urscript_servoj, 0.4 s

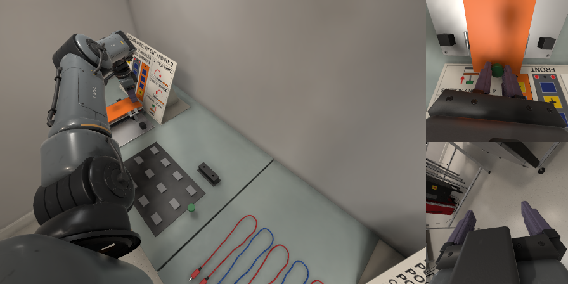R joints -55 56 -92 135 -72 -93 13, -416 -257 949, -78 -20 -59, 15 86 -49, 94. L joints 21 103 -81 41 -52 50 63, 51 891 877, 0 0 -100, -27 96 0, 24. Torso joints 335. Base. Head 72 52. Camera 184 72 1462, 20 59 -78, 95 -32 0
servoj([-0.9558, 0.9775, -1.6059, 2.3629, -1.2585, -1.6287, 0.2194]) # right
rq_move(0) # right
servoj([0.3730, 1.7983, -1.4053, 0.7191, -0.9112, 0.8779, 1.1074]) # left
rq_move(189) # left
set_torso([0.335])
set_base([0.000, 0.000, 0.0000])
set_head([1.2479, 0.9018])

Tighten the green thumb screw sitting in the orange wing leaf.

servoj([-0.9563, 0.9775, -1.6054, 2.3633, -1.2576, -1.6291, 0.2182]) # right
servoj([0.2140, 1.8654, -1.4434, 0.8522, -0.5920, 0.9438, 0.5402]) # left
rq_move(211) # left
set_base([0.000, 0.000, 0.0001])
